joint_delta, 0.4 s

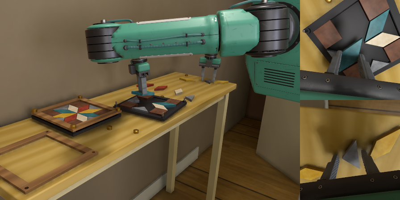R joints 91 64 -111 94 88 -69 101, 574 -445 879, 0 0 -100, -94 -33 0, 51. L joints 81 34 -91 98 -91 81 -58, 578 112 930, -7 -12 -99, -86 51 0, 37. Torso joints 665. Base. Camera -171 976 1280, 60 -73 -33, -76 -64 4

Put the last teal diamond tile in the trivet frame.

L488521492500491494451463 B500500500
